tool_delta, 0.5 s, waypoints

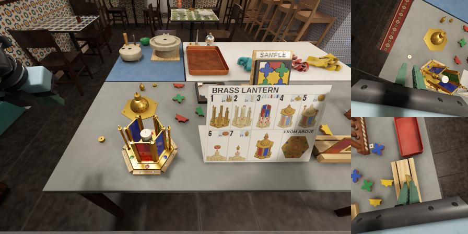R 685 390 290, 40 92 2, 2 1 -100, 3. L -336 269 306, -7 90 42, 98 -1 20, 16. Base. Head 0 47. Camera 556, 0 73 68, 100 0 0

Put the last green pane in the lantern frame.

R544498370508499481497 L500500500 B500500500 E501498
